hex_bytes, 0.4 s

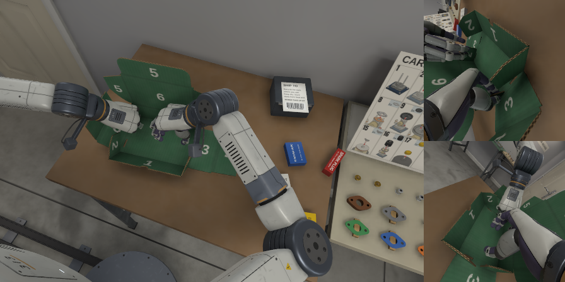R -102 634 366, -8 99 9, -97 -10 24, 49, tips 15 14 125, 24 77 125, 7 78 126, -10 41 66, -21 39 60. L -242 687 445, -8 85 52, -95 -22 23, 0, tips 15 -38 124, 20 -51 125, 7 -50 124, -10 -43 56, -22 -42 51. Camera 1513, 1 87 49, 100 -1 0

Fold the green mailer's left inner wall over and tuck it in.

96850368C6376CD835A428008317F37FF7C68047FF7CE7FF8007F37FF8057F37FE800801800800800800FFF8008008008008008007FA8017EE800800800800800800
